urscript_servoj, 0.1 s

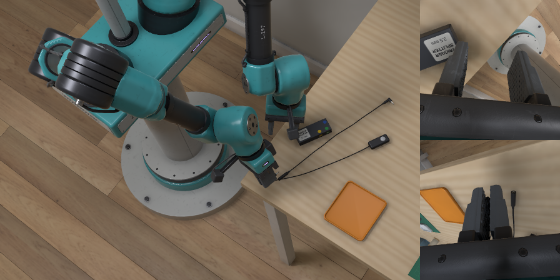R joints -10 41 129 -113 30 35, 590 -112 73, 40 -9 -91, -90 15 -41, 6. L joints -22 45 118 -11 17 -22, 532 24 59, 2 -29 -96, -81 -57 16, 47. Camera 1075 -493 1539, -40 23 -89, 75 64 -17
servoj([-0.1699, 0.7243, 2.2522, -1.9645, 0.5188, 0.6195]) # right
rq_move(239) # right
servoj([-0.3766, 0.7822, 2.0645, -0.1956, 0.3019, -0.3780]) # left
rq_move(127) # left

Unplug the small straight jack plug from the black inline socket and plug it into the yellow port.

servoj([-0.2312, 0.7146, 2.1925, -1.6610, 0.4797, 0.2886]) # right
rq_move(255) # right
servoj([-0.3746, 0.7581, 2.1548, -0.4782, 0.2550, 0.0644]) # left
rq_move(117) # left
